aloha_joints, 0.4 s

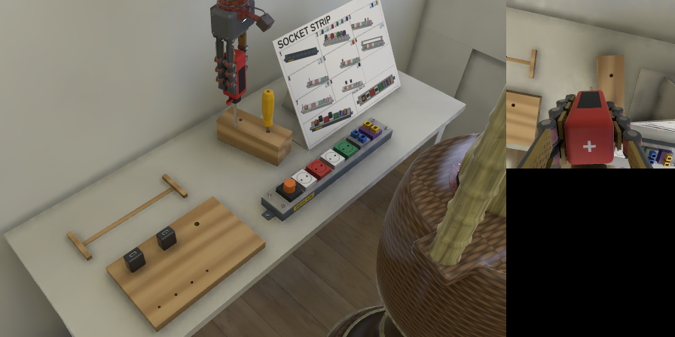R joints -29 16 31 86 -1 46 -1, 552 287 248, 2 0 -100, 51 -86 1, 41. Torso joints 260. Base. Camera -268 649 879, 62 -31 -72, -44 -90 0
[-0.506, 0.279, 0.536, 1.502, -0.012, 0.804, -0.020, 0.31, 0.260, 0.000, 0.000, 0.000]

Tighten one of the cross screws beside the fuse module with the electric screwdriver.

[-0.628, 0.127, 0.589, 1.674, 0.009, 0.732, 0.086, 0.24, 0.260, 0.000, 0.000, 0.000]
